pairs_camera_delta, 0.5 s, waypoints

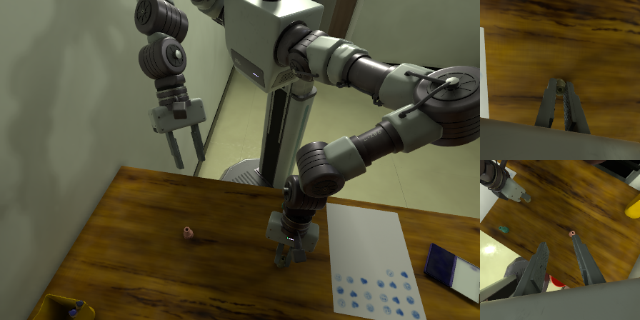R -111 9 575, 20 93 30, -82 33 -48, 42. L 105 260 634, -13 85 51, -94 -26 20, 14. Camera 671, 2 -65 -76

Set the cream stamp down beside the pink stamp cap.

R: position x=+0 y=+0 z=+0 | L: position x=-34 y=-40 z=-28 rotation rx=+0.5 ry=+3.9 rz=+4.6 grip=-14
